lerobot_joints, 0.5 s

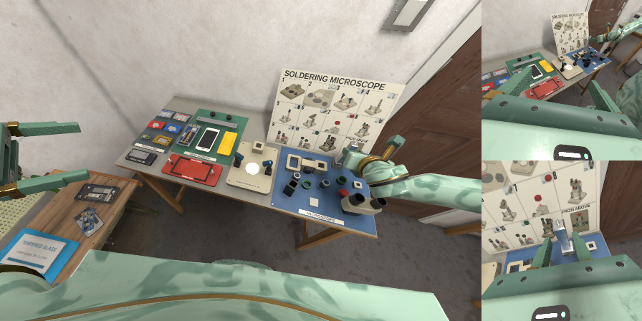R joints 89 67 -118 121 19 -72 -52, 528 -345 885, 83 -16 -54, -19 -98 -1, 40. L joints -27 39 68 141 -89 92 -68, 301 330 1097, 60 -70 -38, -78 -62 -10, 110. Torso joints 305. Base. Camera 150 8 1329, 56 6 -82, 11 -99 0
{"right_j1.pos": 88.5, "right_j2.pos": 66.7, "right_j3.pos": -117.9, "right_j4.pos": 121.2, "right_j5.pos": 18.5, "right_j6.pos": -72.3, "right_j7.pos": -52.1, "right_grip.pos": 36, "left_j1.pos": -26.8, "left_j2.pos": 38.9, "left_j3.pos": 67.8, "left_j4.pos": 141.0, "left_j5.pos": -88.8, "left_j6.pos": 91.5, "left_j7.pos": -67.7, "left_grip.pos": 100, "t1.pos": 305.1, "forward.pos": 0.0, "left.pos": 0.0, "turn_left.pos": 0.0}

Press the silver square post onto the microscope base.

{"right_j1.pos": 88.7, "right_j2.pos": 67.2, "right_j3.pos": -118.1, "right_j4.pos": 120.9, "right_j5.pos": 17.5, "right_j6.pos": -70.7, "right_j7.pos": -53.0, "right_grip.pos": 36, "left_j1.pos": -26.8, "left_j2.pos": 38.9, "left_j3.pos": 67.8, "left_j4.pos": 141.0, "left_j5.pos": -88.8, "left_j6.pos": 91.5, "left_j7.pos": -67.7, "left_grip.pos": 100, "t1.pos": 305.1, "forward.pos": 0.0, "left.pos": 0.0, "turn_left.pos": 0.0}
